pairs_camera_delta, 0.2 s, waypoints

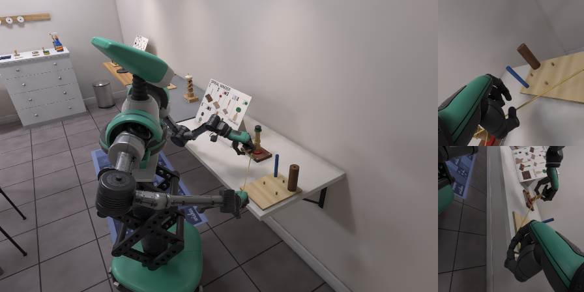R 77 258 1078, 33 75 57, 0 -61 79, 0, tips 18 40 107, 19 53 109, 7 45 63, -10 43 56, -22 42 51. L 134 40 1333, 36 81 47, -91 19 37, 5, tips 17 -33 107, 18 -62 108, 6 -43 74, -10 -40 66, -21 -39 60. Base. Camera 840, -4 -85 -52

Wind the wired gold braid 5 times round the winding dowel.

R: position x=+0 y=+0 z=+1 rotation rx=-0.2 ry=+0.1 rz=+0.0 thumb thumb_x=+0 thumb_y=+11 thumb_z=-8 index index_x=+3 index_y=-12 index_z=-8 ring ring_x=+0 ring_y=+0 ring_z=+0 little little_x=+1 little_y=-1 little_z=+1 | L: position x=+0 y=+0 z=-1 rotation rx=+0.0 ry=+0.0 rz=-0.1 grip=+1 thumb thumb_x=+0 thumb_y=+0 thumb_z=+0 index index_x=+0 index_y=+0 index_z=+0 middle middle_x=+0 middle_y=+0 middle_z=+0 ring ring_x=+0 ring_y=+0 ring_z=+0 little little_x=+0 little_y=+0 little_z=+1 | base forward=+0 left=+0 turn_left=+0.0
